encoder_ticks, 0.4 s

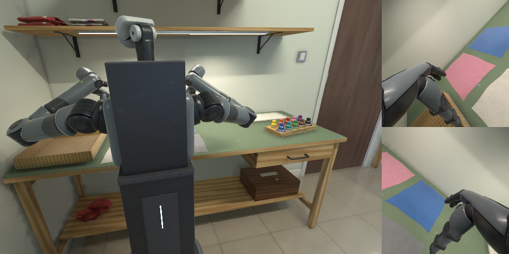R joints 29 61 -7 133 55 -100 48, 520 -251 205, 0 0 -100, 100 0 0, 96, tips 17 -13 122, 29 106 123, 6 107 125, -18 107 121. L joints 27 69 -4 132 68 -89 35, 518 246 211, 0 0 -100, -97 26 0, 96, tips 17 13 122, 29 -106 123, 6 -107 125, -18 -107 121. Torso joints 531. Base. Camera -618 2 489, 91 -20 -36, -22 -97 -2
2376,2745,1965,3564,2678,915,2594,96,17,-13,122,29,106,123,6,107,125,-18,107,121,2357,2829,1998,3549,2827,1038,2451,96,17,13,122,29,-106,123,6,-107,125,-18,-107,121,531,0,0,2048

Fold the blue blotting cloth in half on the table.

2380,2745,1961,3562,2677,914,2596,96,17,-13,122,29,106,124,6,107,125,-18,107,121,2353,2829,2002,3550,2828,1039,2450,96,17,12,122,29,-106,124,6,-107,125,-18,-107,121,531,3,0,2026
